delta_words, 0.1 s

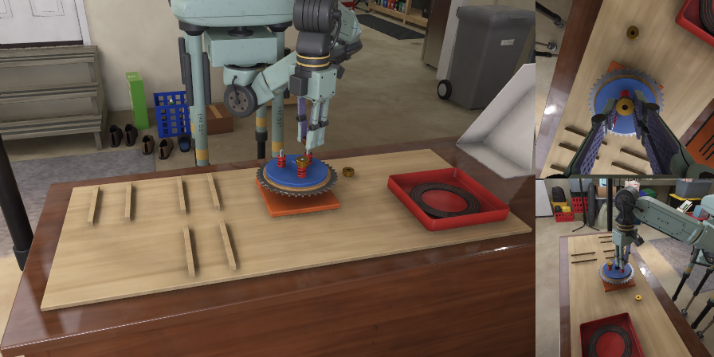R 89 380 840, 0 100 0, 65 0 -76, 25. Base. Camera 520, 0 50 87, 100 -1 0

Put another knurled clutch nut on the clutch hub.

R down 4 close 9 B500500500
